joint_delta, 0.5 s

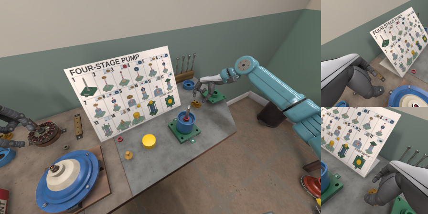R joints 63 51 -40 80 90 -69 -9, 588 -295 83, -17 31 -94, 88 48 0, 23, tips 15 20 124, 15 73 126, 7 44 74. L joints 19 134 -19 136 112 -14 40, 419 300 202, 0 -34 -94, -100 0 0, 19, tips 15 -23 124, 15 -70 125, 7 -43 74. Torso joints 227. Base. Camera 182 -16 481, 68 -14 -72, -20 -98 0

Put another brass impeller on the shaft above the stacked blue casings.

R584401493229513445292492t500507499i500490498m499500499 L500499500500500500500500t500501500i500500500m500500500 B500500500
